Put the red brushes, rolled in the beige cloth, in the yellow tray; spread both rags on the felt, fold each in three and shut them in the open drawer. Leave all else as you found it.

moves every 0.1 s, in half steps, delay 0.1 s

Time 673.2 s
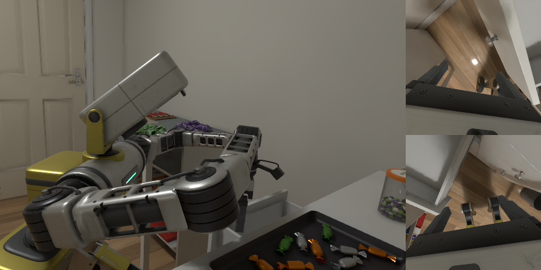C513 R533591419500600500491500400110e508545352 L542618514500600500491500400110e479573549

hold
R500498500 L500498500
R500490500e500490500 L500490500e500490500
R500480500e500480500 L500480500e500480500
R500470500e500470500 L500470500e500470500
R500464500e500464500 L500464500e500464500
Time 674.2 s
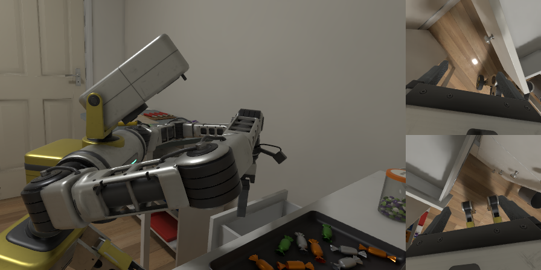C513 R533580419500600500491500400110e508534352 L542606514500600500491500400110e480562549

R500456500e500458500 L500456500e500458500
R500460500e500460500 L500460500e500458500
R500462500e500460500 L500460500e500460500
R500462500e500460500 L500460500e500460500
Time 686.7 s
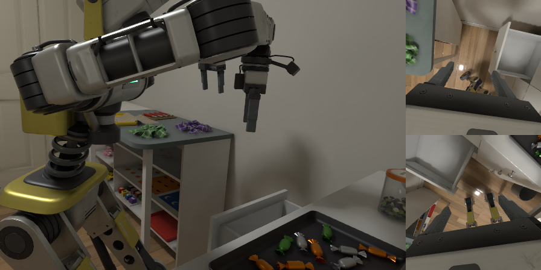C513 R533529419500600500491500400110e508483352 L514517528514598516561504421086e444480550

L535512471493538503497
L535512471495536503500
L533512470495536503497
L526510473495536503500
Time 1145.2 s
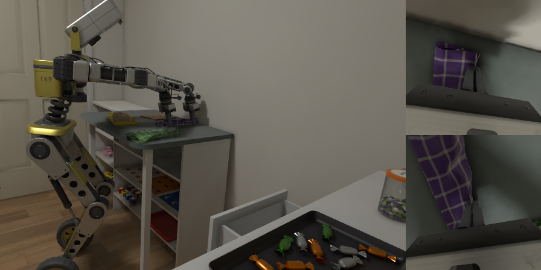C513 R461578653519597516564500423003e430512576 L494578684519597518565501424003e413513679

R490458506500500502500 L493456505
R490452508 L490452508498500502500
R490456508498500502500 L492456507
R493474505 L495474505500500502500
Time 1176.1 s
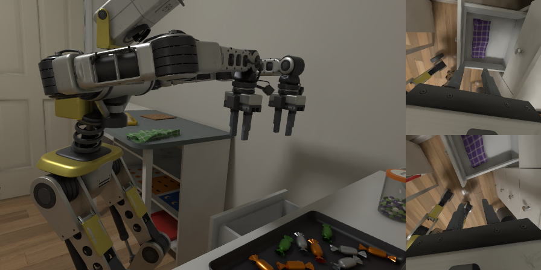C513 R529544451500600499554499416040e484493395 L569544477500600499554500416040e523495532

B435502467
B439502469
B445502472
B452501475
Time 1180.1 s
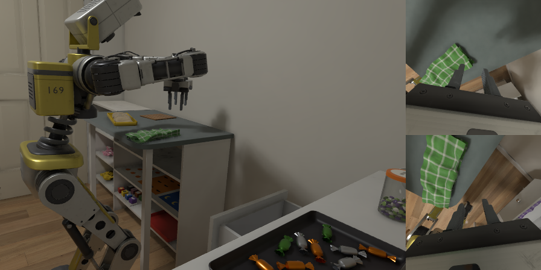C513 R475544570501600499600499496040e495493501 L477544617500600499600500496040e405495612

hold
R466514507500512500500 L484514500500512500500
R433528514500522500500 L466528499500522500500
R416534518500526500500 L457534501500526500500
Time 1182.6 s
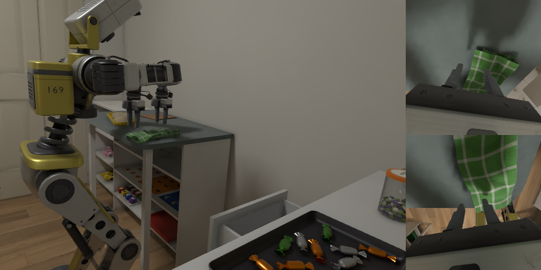C513 R425570579500600500580500440040e472503526 L452570615500600500579500439048e381507622

R514538491 L512538490
R507532497498500500500e500510500 L503532497
R500528500 L500528500
R498524500 L500526500
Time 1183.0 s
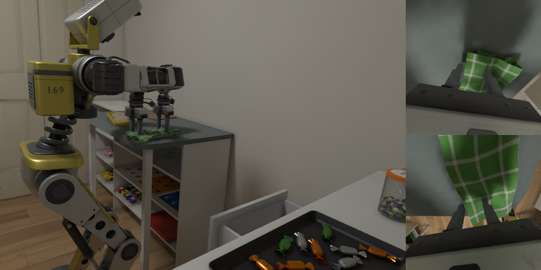C513 R428579577500600500580500440040e474507524 L455579613500600500578500437048e385510621

R500516500 L500516500
R500506500
hold
hold
hold
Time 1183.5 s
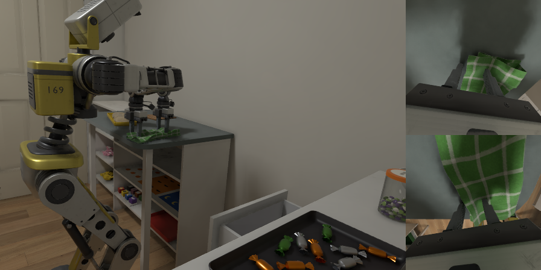C513 R428582577500600499580500440040e473509525 L455582613501600500578499437048e385511621

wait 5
R500502500 L500504500
R500504500 L500506500
L500508500
R500502500 L500508500
R500502500 L500510500
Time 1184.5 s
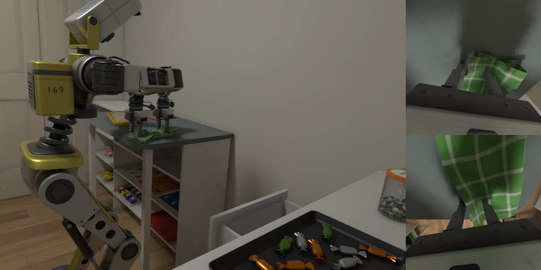C513 R428582577500600500580500440040e473509525 L455582613501600500578499437048e385512621

R500504500 L500510500
hold
hold
L500510500502500502500
R500502500500500502495 L500510500502500502494
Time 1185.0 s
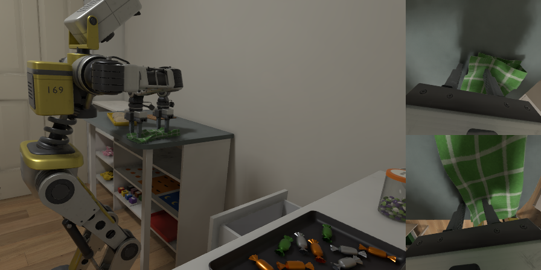C513 R428582577500600500580500440040e473509525 L455582613501600500578499437048e385512621

R502502500 L502510498
R504504499500500500494 L502508498500500502493
R505504497 L503508497500500502500
R505504497500500500494 L503508497502500502493
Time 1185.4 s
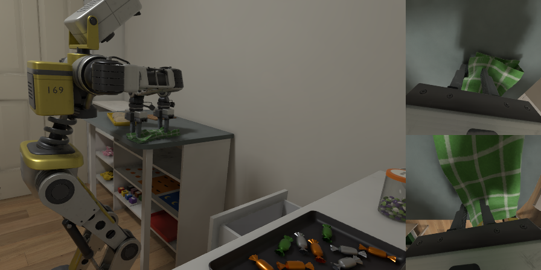C513 R428582577500600500580500440029e474509524 L456582613501600500578499437035e386512621

R507506495 L505508495
R507506497500500500496 L505508495500500502494
R507506495 L506508493
R507506495500500500494 L505508495500500502494
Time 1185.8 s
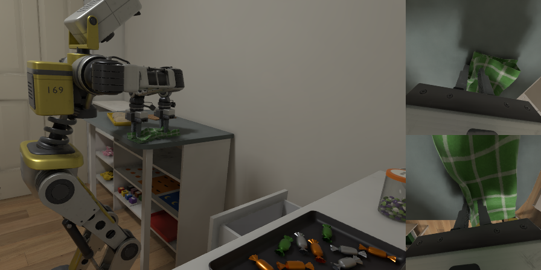C513 R429582576500600500580500440020e475509524 L457582612501600500578499437021e387512621

R509506496 L506508493
R510506494500500500495 L506508493500500502493
R510506494 L508506493
R508504493498500500495 L508506493500500500495
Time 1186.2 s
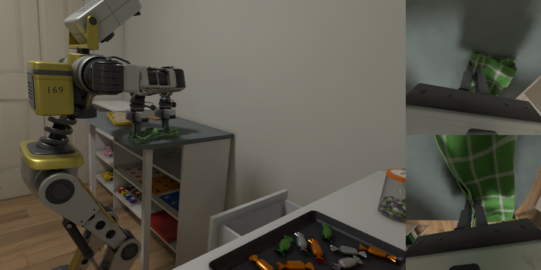C513 R430582576500600501580501440010e476509523 L458582611500600500578500437009e388512620

R508506493498500500495 L508506493500500500495
L506506493
R505506495
L503508497
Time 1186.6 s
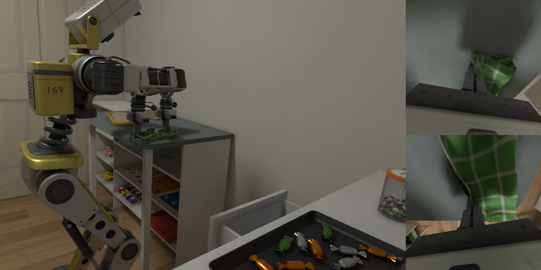C513 R431582575500600500580501440003e477509522 L459582610500600501578500437003e390512620

hold
hold
hold
R503492495 L502494498
R503478495498502500500 L505480497
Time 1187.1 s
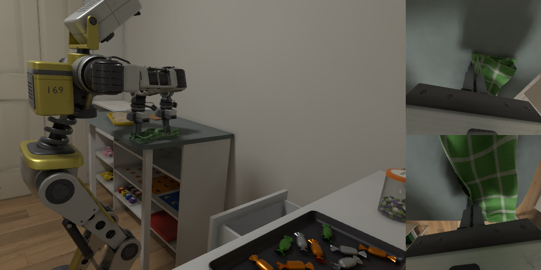C513 R431582575500600500580500440003e477509522 L459582610500600501578500437003e390512620

R503468497 L504470499498500500500
R501466496498502500500 L502466498
R503460495 L506460499
R506456493500502500500 L509454496
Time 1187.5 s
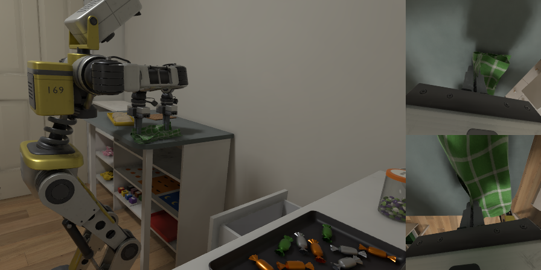C513 R432576574500600499579499439003e478506522 L460576609500600500578500437003e390510620

R510454492500502500500 L511454494
R508458492500502500500 L510456494
R505472495 L507474497
L502490500
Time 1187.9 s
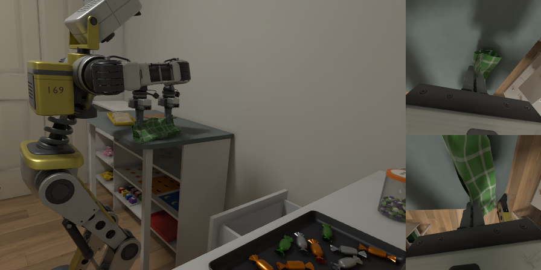C513 R433566572500600500578500437003e480501520 L462566608500600500578499437003e391507620

hold
hold
hold
R511482496500498500500 L506484499500498500500
R522464493500496500500 L512466501500494500500
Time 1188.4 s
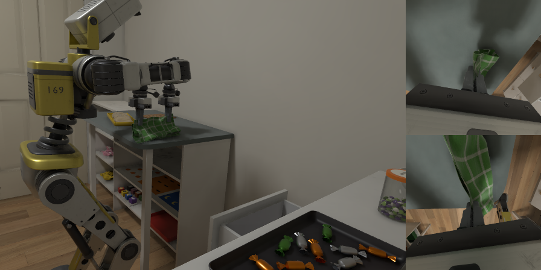C513 R433566572500600499578499438003e481500519 L462566609500600500578500437003e391506620

R526456491500494500500e516472481 L516454500500492500500
R524458491500492500500 L516456501500492500500
R526458491500492500500 L516456501500492500500e516472491
R530460492500492500500 L516460501500492500500
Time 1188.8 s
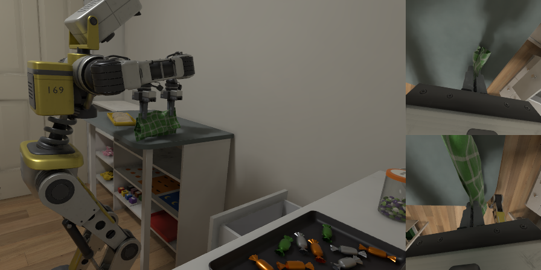C513 R439556570500600500581500441003e484496516 L466557609500600499581499442003e394503618

R544470497498486498500 L523470505500486498500
R559482501497478493500 L528482512499478494500
R567488502497476493500 L531488515497476493500
R569488501497476493500 L531490515497476493500
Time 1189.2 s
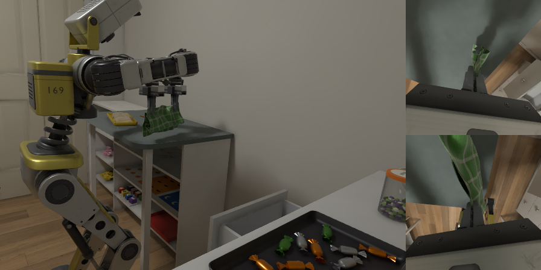C513 R449551570503600499588497452003e488493511 L471551610503600499588497452003e397499617

R569488501498476491500 L532490513498476491500
R569490503496474491500 L532490513498474491500
R569490503496474491500e510490484 L531488515498474491500
R567488502497476493500e510488484 L531488515498476491500
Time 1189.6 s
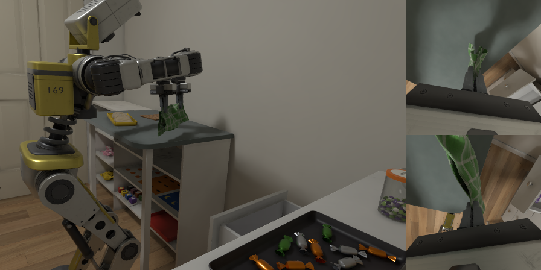C513 R464548571509600498595491469003e491492507 L478548613509600498595491469003e400499615

R567488502497476493500 L531488515498476491500
R569488503498474491500 L531488515497474493500
R569488503498474491500 L531490515497474493500
R565488502497478493500 L530490515497478493500
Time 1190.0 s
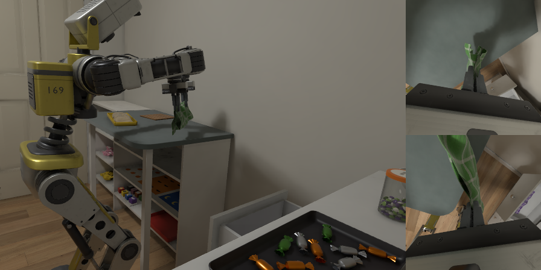C513 R479546571515599498598485487003e493491504 L484546617514599498598486487003e404498613

R540494503499486496500 L519494508499486496500
R514498501 L507498504
hold
hold
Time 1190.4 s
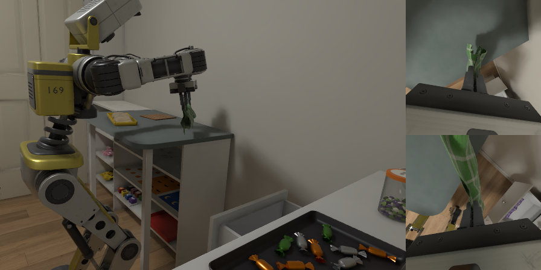C513 R486545572517599499598483496003e494491502 L488545618517599499598483496003e407498611

hold
hold
hold
hold
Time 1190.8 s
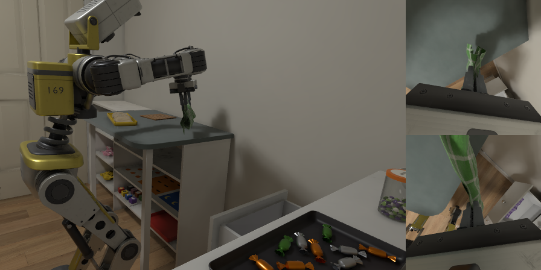C513 R486544571517599499598483496003e494491502 L488545618517599499598483496003e407498611

hold
hold
hold
hold
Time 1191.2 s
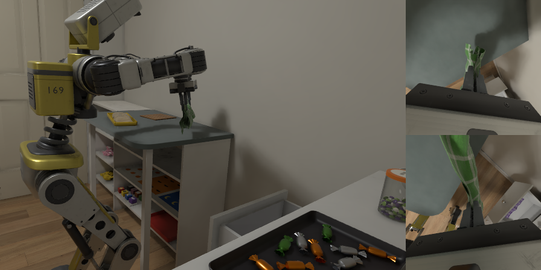C513 R486544572517599499598483496003e494491502 L488545618517599499598483496003e407498611

B500500498
B499500492
B498500483
B498500474
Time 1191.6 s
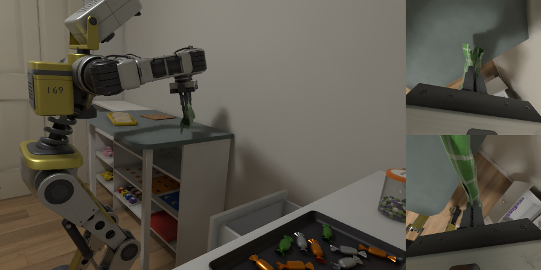C513 R487545570517599499598483494003e494491501 L489545617517599499598483494003e408498611

R500500498 L502500498 B497500466
L502500498 B496500457
R500500498 B495500449
L500498498 B495500443
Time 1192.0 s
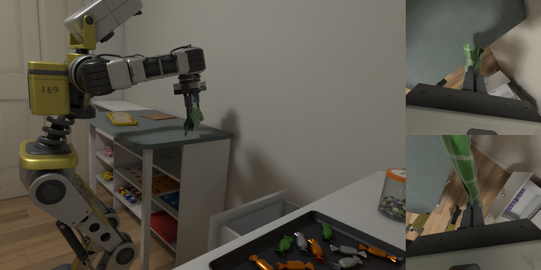C513 R492545560517599497597483485003e493491490 L499545607517599497597483485003e418498608

R502500498 B494501437
B493501431
B493501426
L500500498 B493500422
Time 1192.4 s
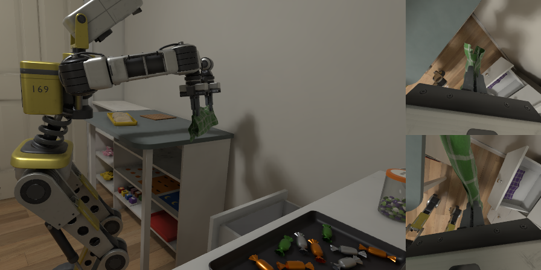C513 R501545536516599494592483465003e488491470 L517545579516599494592483465003e436498599

B493500419
R498500498 B493500418
B492501417
B492501417
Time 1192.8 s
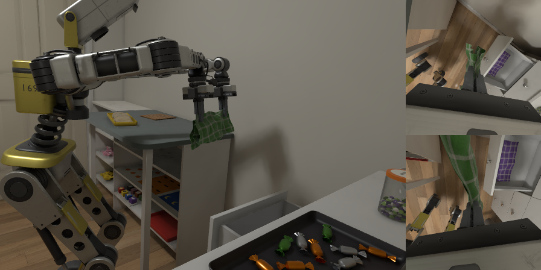C513 R504545506514599490581483444003e476491446 L531545545514599490581483444003e456498584

B492501417
B493500419
B493500423
B493501427
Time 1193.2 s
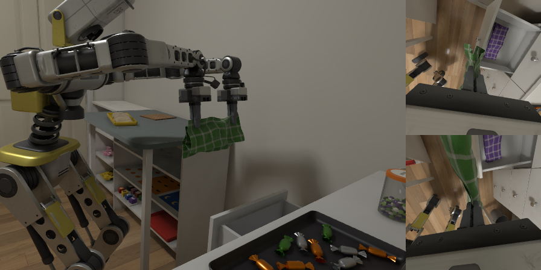C513 R500545480511599487567483428003e458491425 L535545512511599487567483428003e473498564

B493501431
B494500437
R502500500 B495500443
B496500450
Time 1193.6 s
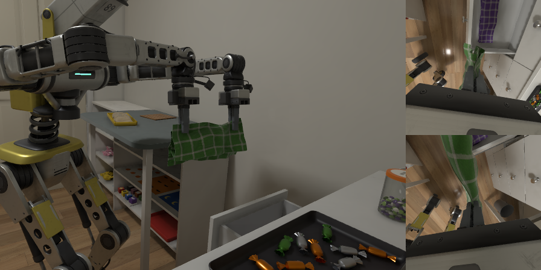C513 R491545454508599485549483414003e439491411 L532545478508599485549483415003e482498544

L502500502 B496500458
R500500502 B497500466
L500500502 B498500475
L502500502 B499500484
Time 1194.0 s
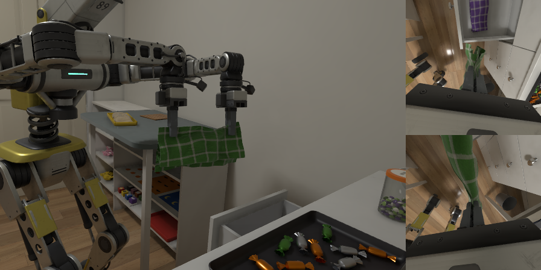C513 R484545442506599484538483409003e426491405 L527545460506599484538483409003e486498531

R502500502 L501500504 B499500493
B504500500
B513500507
B525501514
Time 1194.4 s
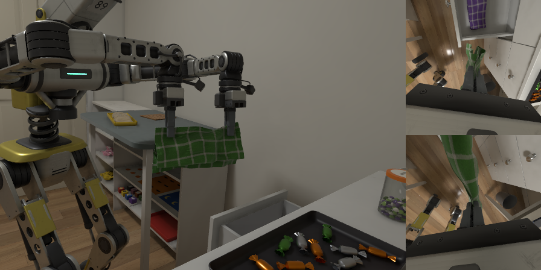C513 R484544440506598484537483409003e424491404 L527544458506599484537483409003e487498528

B536501519
B546501524
R502502500 L502502500 B554501529
B560502532
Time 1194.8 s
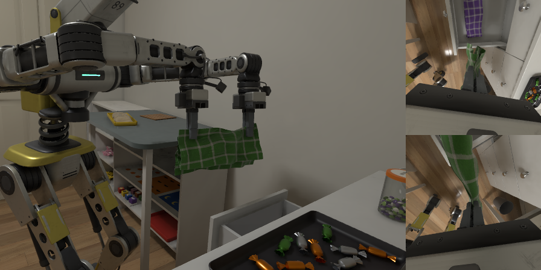C513 R502544440507598484542483411003e441491400 L544544460507599484543483411003e498498528

B565502534
B567502536
R500500500 B568502537
B566502535
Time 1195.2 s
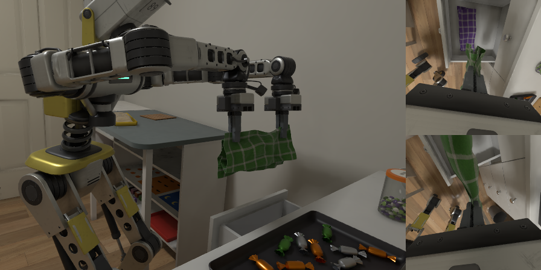C513 R533545441509599485551483416003e475491396 L572545466509599485552483416003e519498529

B562502533
B556502530
B549502527
B541501522
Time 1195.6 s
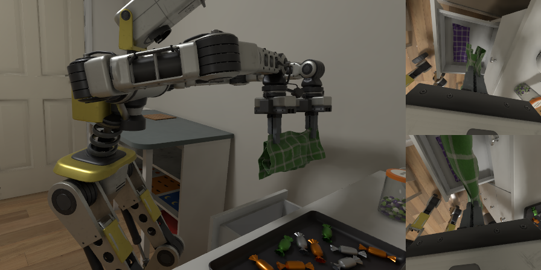C513 R561545445510599486559483421003e509491395 L598545474510599486559483421003e539498531

B531500517
R498498498 L498498498 B520500511
hold
hold
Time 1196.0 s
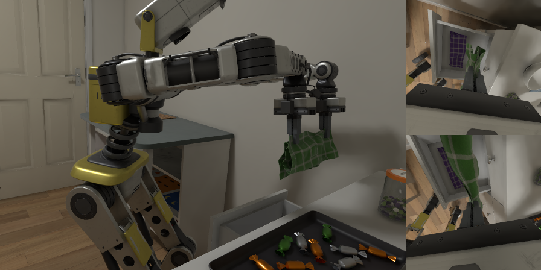C513 R574545448510599487563483424003e527491396 L610545478510599487563483424003e550498533

hold
hold
hold
hold
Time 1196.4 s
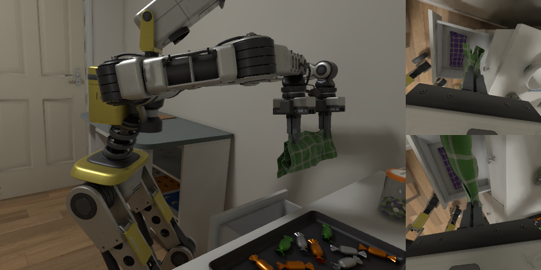C513 R573545448511599487563483424003e527491395 L609545478510599487563483424003e550498533

hold
hold
hold
hold
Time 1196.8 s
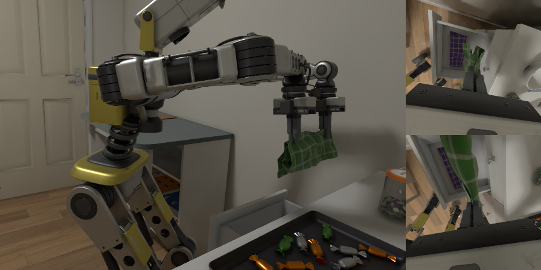C513 R573545448511599487563483424003e527491395 L609545478510599487563483424003e550498533

hold
hold
hold
hold
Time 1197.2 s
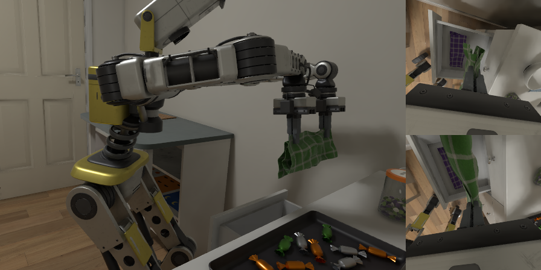C513 R573545448511599487563483424003e527491395 L609545478510599487563483424003e550498533

hold
R500504500 L500506500
R500514500e500514500 L500514500e500514500
R500524500e500526500 L500524500e500526500
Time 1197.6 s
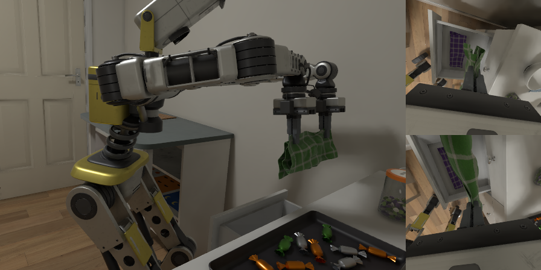C513 R573545448511599487563483424003e527491395 L609545478511599487563483424003e550499533

R500534500e500534500 L500532500e500534500
R500540500e500538500 L500540500e500538500
R500550500e500546500 L500550500e500544500
R500554500e500550500 L500554500e500548500
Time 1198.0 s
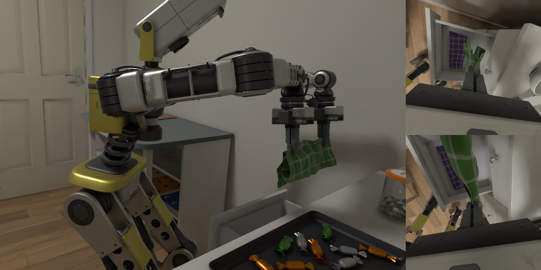C513 R573552448511599487563483424003e527498395 L609552478510599487563483424003e550505533

R500550500e500548500 L500550500e500548500
R500546500e500546500 L500546500e500548500
R500544500e500546500 L500542500e500546500
R500544500e500546500 L500542500e500544500
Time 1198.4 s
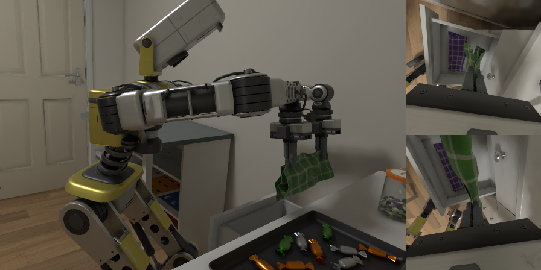C513 R573564448511599486563483424003e528508395 L609564478511599487563483424003e550516533

R500544500e500544500 L500544500e500544500
R500544500e500544500 L500544500e500544500
R500544500e500544500 L500546500e500544500
R500542500e500542500 L500542500e500544500
